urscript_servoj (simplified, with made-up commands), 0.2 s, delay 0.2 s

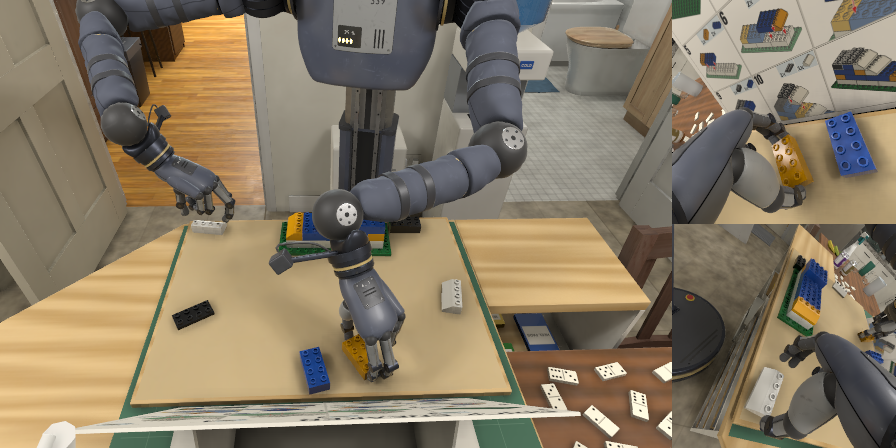R joints 66 70 -89 106 113 -56 -74, 406 -263 60, 0 -1 -100, -8 100 -1, 71, tips 15 4 124, 24 90 125, 6 90 125, -10 40 66, -21 39 60. L joints 58 11 -70 68 19 -92 94, 644 97 31, 0 0 -100, -73 -68 0, 59, tips 16 -11 124, 24 -85 126, 6 -85 125, -10 -40 65, -21 -39 59. Torso joints 791. Base. Camera 1032 123 618, -75 -14 -65, -20 98 2
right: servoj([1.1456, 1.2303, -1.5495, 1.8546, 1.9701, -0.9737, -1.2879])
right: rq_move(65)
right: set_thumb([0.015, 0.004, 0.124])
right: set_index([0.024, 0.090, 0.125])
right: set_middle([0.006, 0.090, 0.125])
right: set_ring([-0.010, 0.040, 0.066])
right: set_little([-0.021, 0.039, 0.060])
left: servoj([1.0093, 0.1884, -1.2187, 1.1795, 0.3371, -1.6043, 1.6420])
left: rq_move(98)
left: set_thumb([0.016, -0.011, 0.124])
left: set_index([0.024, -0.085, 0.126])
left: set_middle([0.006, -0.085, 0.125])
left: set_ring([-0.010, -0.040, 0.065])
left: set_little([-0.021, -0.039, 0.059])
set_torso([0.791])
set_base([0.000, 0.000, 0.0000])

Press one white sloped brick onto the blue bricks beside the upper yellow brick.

right: servoj([1.1451, 1.2308, -1.5498, 1.8556, 1.9694, -0.9726, -1.2878])
right: set_ring([-0.010, 0.041, 0.066])
left: servoj([1.0168, 0.2180, -1.2157, 1.2858, 0.3536, -1.6686, 1.6331])
left: rq_move(143)
left: set_thumb([0.019, -0.052, 0.113])
left: set_index([0.022, -0.063, 0.123])
left: set_middle([0.005, -0.063, 0.119])
left: set_ring([-0.010, -0.040, 0.061])
left: set_little([-0.020, -0.039, 0.055])
set_base([0.000, 0.000, -0.0002])
